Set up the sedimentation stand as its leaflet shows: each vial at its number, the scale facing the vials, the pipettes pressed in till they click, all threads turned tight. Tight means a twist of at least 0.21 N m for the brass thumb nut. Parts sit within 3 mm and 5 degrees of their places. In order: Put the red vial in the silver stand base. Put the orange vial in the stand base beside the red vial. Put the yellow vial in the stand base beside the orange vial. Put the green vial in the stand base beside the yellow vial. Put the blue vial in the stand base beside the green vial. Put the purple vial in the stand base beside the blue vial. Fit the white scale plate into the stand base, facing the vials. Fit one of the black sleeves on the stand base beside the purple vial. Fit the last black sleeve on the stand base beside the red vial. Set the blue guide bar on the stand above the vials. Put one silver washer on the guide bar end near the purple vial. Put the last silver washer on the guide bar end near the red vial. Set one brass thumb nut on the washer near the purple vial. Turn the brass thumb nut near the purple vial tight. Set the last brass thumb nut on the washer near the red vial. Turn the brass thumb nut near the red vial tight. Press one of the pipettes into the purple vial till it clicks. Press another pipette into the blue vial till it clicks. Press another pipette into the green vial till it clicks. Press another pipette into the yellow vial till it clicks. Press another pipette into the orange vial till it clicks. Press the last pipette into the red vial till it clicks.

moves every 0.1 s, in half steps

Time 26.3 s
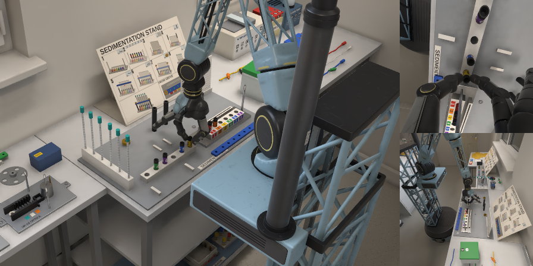C537 R506776608500600500414500552012t500481676i530625656m500517678r470625656e534597586

Rt500502499i500498502m500495498r500498502
Rt500506497i500493506m500489495r500493506
Rt500510496i500493506m500483493r500493506
R500492500i500492506m500485494r500492506
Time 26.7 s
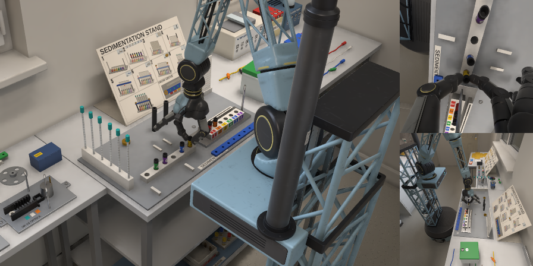C537 R506776608500600500414500552009t500482675i530619662m500515677r470619662e534597586

R500478500t500510496i500492506m500484494r500492506
R500454500i500492506r500492506
R502426502i500492505r500492505
R504402506i500492505r500492505
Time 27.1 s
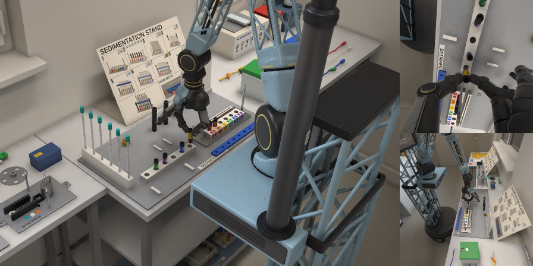C537 R507765608500600500414500552009t500482675i530609669m500515677r470609669e540591581

R509392510i500492505r500492505
R515392517498498500500i500492505r500492505
R524396527498496502500i500492504r500492504
R532410536498494502500
